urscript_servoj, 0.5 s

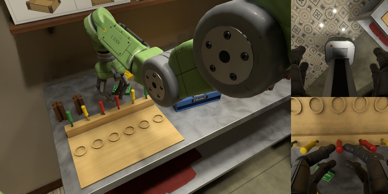R joints 32 31 7 62 137 123 55, 528 -474 100, 0 0 -100, 64 77 0, 14, tips 18 -15 147, 18 16 146, -18 16 146, -18 -15 147. L joints -31 -35 88 59 119 149 -120, 388 14 218, 0 0 -100, 0 -100 0, 126, tips 18 74 147, 18 -74 147, -18 -74 147, -18 74 147. Torso joints 808. Base. Camera 178 0 554, 34 -70 -63, -92 -39 -6
servoj([0.5533, 0.5358, 0.1184, 1.0819, 2.3958, 2.1520, 0.9624]) # right
rq_move(226) # right
set_thumb([0.018, -0.015, 0.147]) # right
set_index([0.018, 0.016, 0.146]) # right
set_middle([-0.018, 0.016, 0.146]) # right
set_ring([-0.018, -0.015, 0.147]) # right
servoj([-0.5360, -0.6031, 1.5377, 1.0363, 2.0825, 2.5935, -2.0939]) # left
rq_move(0) # left
set_thumb([0.018, 0.074, 0.147]) # left
set_index([0.018, -0.074, 0.147]) # left
set_middle([-0.018, -0.074, 0.147]) # left
set_ring([-0.018, 0.074, 0.147]) # left
set_torso([0.808])
set_base([0.000, 0.000, 0.0000])

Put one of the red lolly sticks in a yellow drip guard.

servoj([0.5538, 0.5113, 0.1810, 1.1213, 2.3181, 2.2762, 0.8846]) # right
rq_move(255) # right
set_thumb([0.018, 0.003, 0.139]) # right
set_index([0.018, -0.009, 0.135]) # right
set_middle([-0.018, -0.008, 0.135]) # right
set_ring([-0.018, 0.010, 0.135]) # right
servoj([-0.5358, -0.6042, 1.5379, 1.0372, 2.0826, 2.5934, -2.0941]) # left
set_base([0.000, 0.000, 0.0005])
